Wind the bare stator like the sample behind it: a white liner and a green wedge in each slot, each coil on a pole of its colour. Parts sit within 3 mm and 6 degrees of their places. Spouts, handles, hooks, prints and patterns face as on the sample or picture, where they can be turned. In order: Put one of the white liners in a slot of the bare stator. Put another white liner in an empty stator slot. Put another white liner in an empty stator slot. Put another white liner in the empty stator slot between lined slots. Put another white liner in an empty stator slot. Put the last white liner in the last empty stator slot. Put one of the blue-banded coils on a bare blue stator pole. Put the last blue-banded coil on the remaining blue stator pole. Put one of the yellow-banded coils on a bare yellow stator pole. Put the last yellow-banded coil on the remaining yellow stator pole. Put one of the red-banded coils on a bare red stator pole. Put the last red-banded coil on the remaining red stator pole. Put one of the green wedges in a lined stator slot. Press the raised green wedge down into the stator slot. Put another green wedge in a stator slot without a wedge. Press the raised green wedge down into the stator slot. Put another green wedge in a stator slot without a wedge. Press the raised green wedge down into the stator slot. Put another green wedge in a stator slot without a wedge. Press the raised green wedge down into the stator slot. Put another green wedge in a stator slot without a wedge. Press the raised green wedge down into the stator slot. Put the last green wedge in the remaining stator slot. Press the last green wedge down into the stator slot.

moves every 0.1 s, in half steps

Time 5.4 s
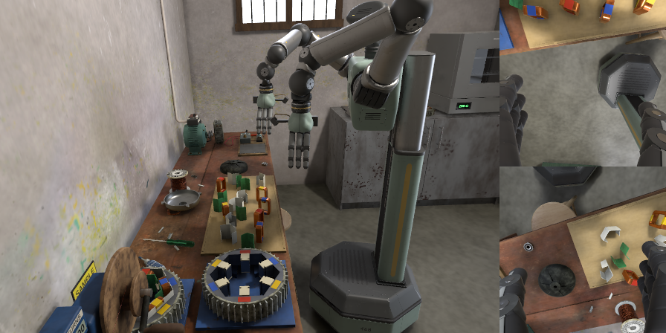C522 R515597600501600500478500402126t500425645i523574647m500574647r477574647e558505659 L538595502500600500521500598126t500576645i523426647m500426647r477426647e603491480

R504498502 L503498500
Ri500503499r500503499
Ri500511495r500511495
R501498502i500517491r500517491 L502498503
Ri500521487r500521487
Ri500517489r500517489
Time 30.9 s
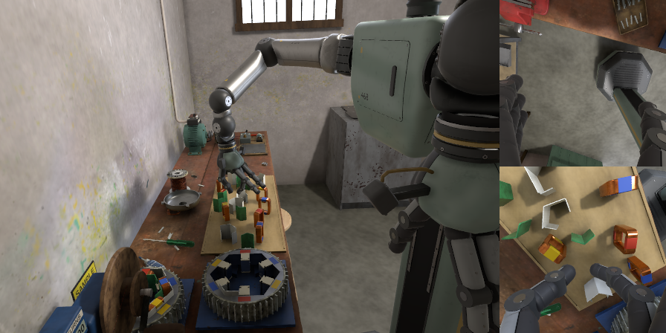C522 R481628510510599496590490457016t500482645i523603629m500516647r477603629e517517559 L547562316500600500483500599126t500576645i523426647m500426647r477426647e616459320

R501498560500484500500
R500500579499478498500
R501506598500472497500
R503518596500472497500
R503528579500476500500
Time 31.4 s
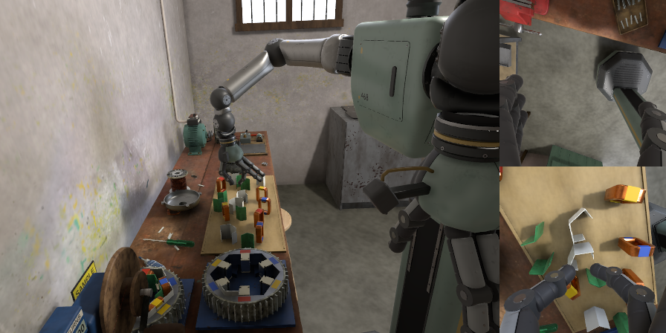C522 R481631533512599498597488479016t500482645i523603629m500516647r477603629e525518566 L547562316500600500483500599126t500576645i523426647m500426647r477426647e616459320

R501538553500482500500
R501542529500488500500
R501536512
R501524502501498502500
R502510499
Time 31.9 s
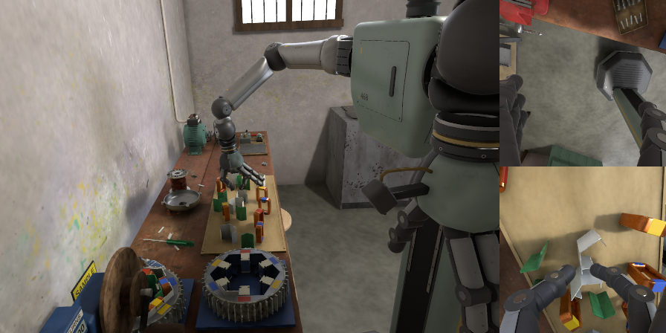C522 R481640539512599498598488486016t500482645i523603629m500516647r477603629e525522566 L547562316500600500483500599126t500576645i523426647m500426647r477426647e616459320

hold
hold
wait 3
R500498497
R502498496
hold
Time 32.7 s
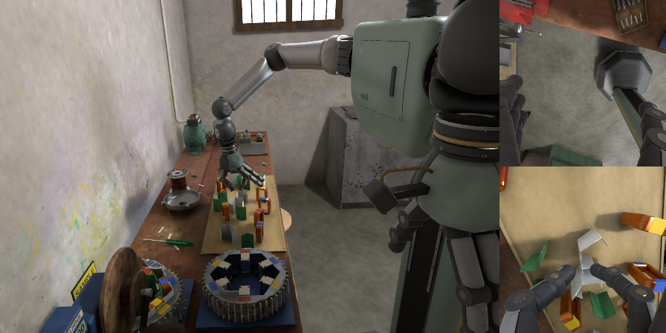C522 R481640538512599499598488486016t500482645i523603629m500516647r477603629e525522566 L547562316500600500483500599126t500576645i523426647m500426647r477426647e616459320

hold
hold
R503512500
R503526500499498498500
R503528500e491520491
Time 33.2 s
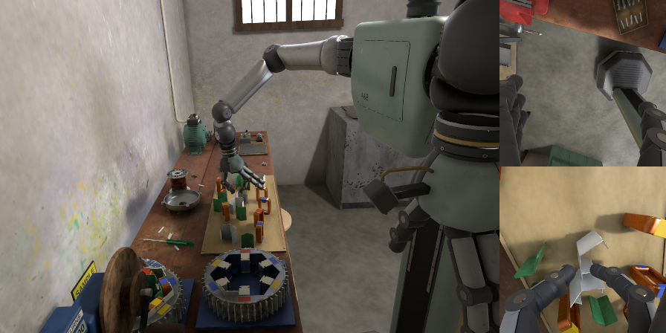C522 R481644538513599498598487487016t500482645i523603629m500516647r477603629e524523565 L547562316500600500483500599126t500576645i523426647m500426647r477426647e616459320

R502520499e497516495
R503510500e502510499
hold
R503498500
hold
Rt500502500m500498500
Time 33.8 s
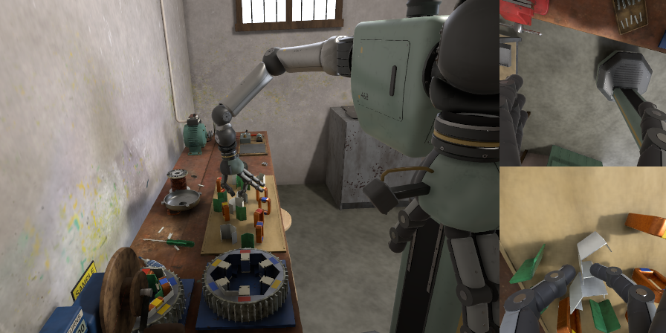C522 R481646538512599498598487487016t500482645i523603629m500516647r477603629e523526564 L547562316500600500483500599126t500576645i523426647m500426647r477426647e616459320

Rt500506500m500495500
Rm500495500
Rt500506500m500494500
Rt500506500m500494500
Rt500506500m500494500
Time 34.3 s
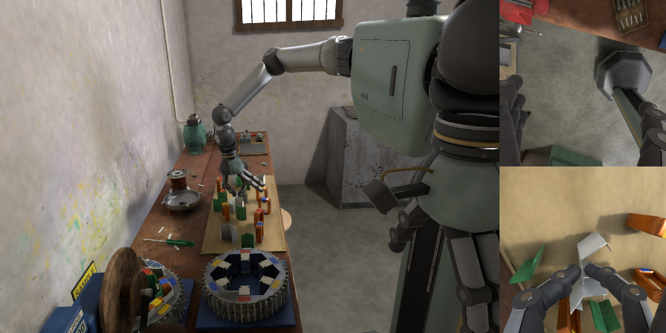C522 R481646538512599498598487487001t500490645i523603629m500509647r477603629e523526564 L547562316500600500483500599126t500576645i523426647m500426647r477426647e616459320

Rt500503500m500497500
Rt500505498i500499501m500493497r500499501
Rt500508496i500496503m500486493r500496503
Rt500513493i500493506m500480489r500493506
Rt500512494m500482490
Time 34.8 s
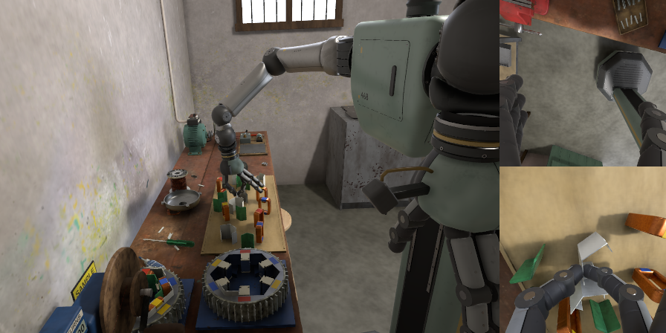C522 R481646538512599498598487487000t500493644i523598633m500506646r477598633e523526564 L547562316500600500483500599126t500576645i523426647m500426647r477426647e616459320

Rt500512494i500494505m500482490r500494505
R503490500i500494505r500494505
R503480500i500493505m500482491r500493505
R502464499
R502450499
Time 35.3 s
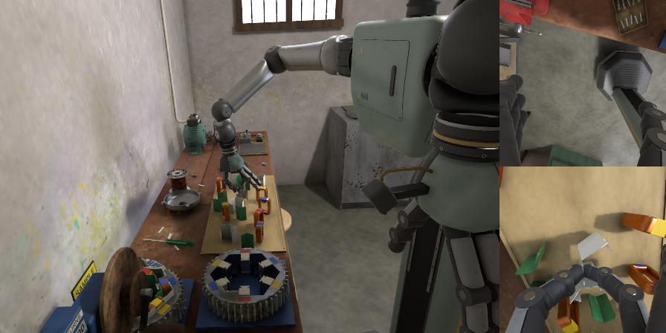C522 R481640538512599498598488487000t500493644i523590639m500506646r477590639e525524566 L547562316500600500483500599126t500576645i523426647m500426647r477426647e616459320

R500432497i500497502r500497502
R500422490
R499420464501492502500
R496430432502486503500
R493454407503484505500e456478470 Le496500501
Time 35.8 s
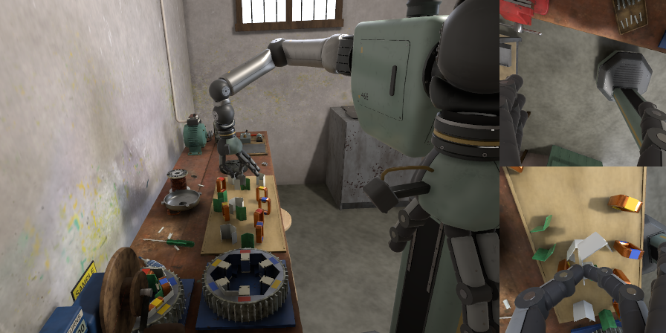C522 R480621528510600500599490493000t500493644i523587641m500506646r477587641e527518568 L547562317500600500483500599126t500576645i523426647m500426647r477426647e616459320

R492478393502482503500e440480454
R493492387502482503500
R493498387502484503500
R494500389502484503500
R493498387501482504500
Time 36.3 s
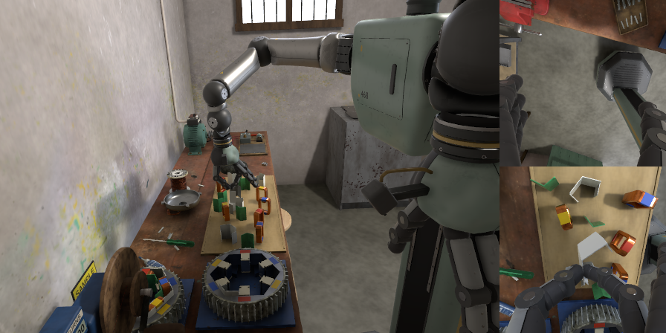C522 R478620501507600504599493508000t500493644i523587641m500506646r477587641e510516552 L547562316500600500483500599126t500576645i523426647m500426647r477426647e616458320

R493498387502482506500e439498418
R493498387502484506500e441492407
R491496388501484504500e448496407
R492498385499482506500
R494502389501482504500
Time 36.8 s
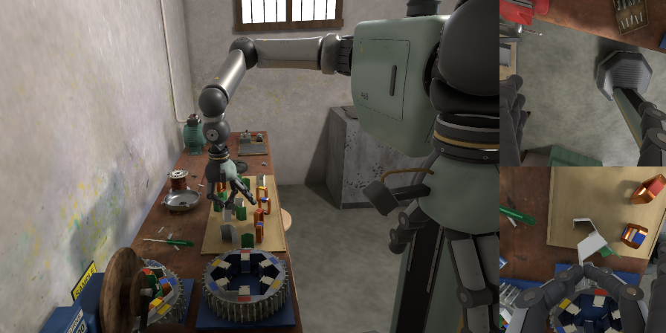C522 R476620469502600506597497524000t500493644i523587641m500506646r477587641e496516528 L547562316500600500483500599126t500576645i523426647m500426647r477426647e616458320

R493498390501482504500
R493498390499482506500
R494498389499482506500e482496392
R495498393499484506500e491478384
R492500393500484507500e497484386
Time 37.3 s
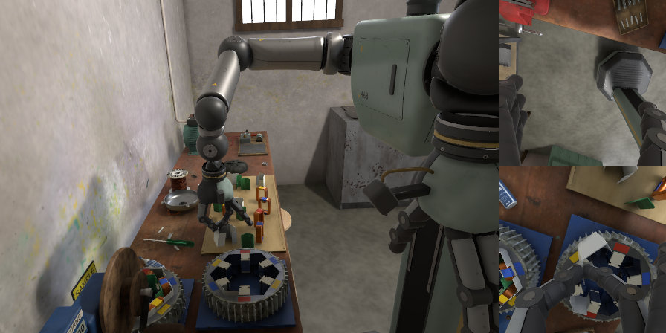C522 R473620436496600507591501541000t500493644i523587641m500506646r477587641e489514498 L547562316500600500483500599126t500576645i523426647m500426647r477426647e616458320

R494506406499486506500e505506400
R495510417501486504500
R495518442500490503500
R498526460500494503500
R500526483500496503500
